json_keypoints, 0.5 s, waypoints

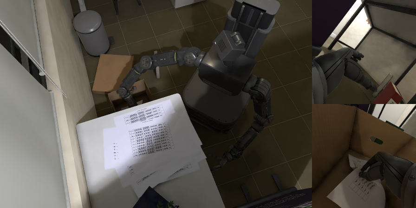R 370 -466 123, -23 22 -95, 65 76 2, 0, tips 13 35 104, 14 47 105, 6 37 57, -8 34 50, -18 34 46. L 474 183 207, 44 -90 -1, -87 -43 -24, 81, tips 13 10 103, 18 -89 104, 3 -89 105, -11 -90 102, -24 -88 86. Camera 881 112 1870, -32 -25 -91, -53 85 -5
{"right": {"points": [398.0, -492.9, 236.7, 363.9, -474.1, 122.7, 376.8, -458.8, 123.1], "thumb": [12.8, 34.8, 104.0], "index": [14.0, 46.7, 105.4], "middle": [5.5, 36.5, 57.0], "ring": [-8.1, 34.5, 50.4], "little": [-17.7, 33.6, 45.7]}, "left": {"points": [421.1, 290.4, 207.8, 430.5, 161.2, 194.9, 518.1, 204.3, 219.1], "thumb": [12.6, 10.3, 103.3], "index": [17.8, -89.0, 104.3], "middle": [3.3, -89.5, 105.3], "ring": [-10.6, -90.1, 102.1], "little": [-23.6, -87.9, 85.8]}}

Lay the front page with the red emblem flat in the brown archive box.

{"right": {"points": [375.6, -450.7, 156.7, 332.0, -452.3, 44.4, 343.1, -435.9, 41.7], "thumb": [13.3, 38.5, 102.4], "index": [14.5, 42.8, 104.2], "middle": [5.5, 36.5, 57.1], "ring": [-8.2, 34.4, 50.5], "little": [-18.2, 33.9, 44.9]}, "left": {"points": [421.1, 290.3, 207.7, 430.4, 161.2, 194.9, 518.1, 204.3, 219.1]}}
